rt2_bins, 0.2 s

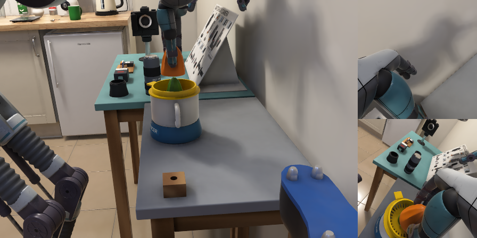R 540 -110 216, 0 -1 -100, -18 98 -1, 44, tips 21 26 153, 30 90 155, 5 90 155. L 638 88 311, 0 0 -100, -100 0 0, 119, tips 22 14 152, 30 -130 154, 6 -130 154. Camera 678 -904 399, -14 91 -40, 99 14 -4

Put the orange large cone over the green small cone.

0 127 139 123 128 129 117 192 128 128 128 128 128 128 128 128 128 128 128 128 128 128 128 0 128 128 128 128 128 128 128 128 128
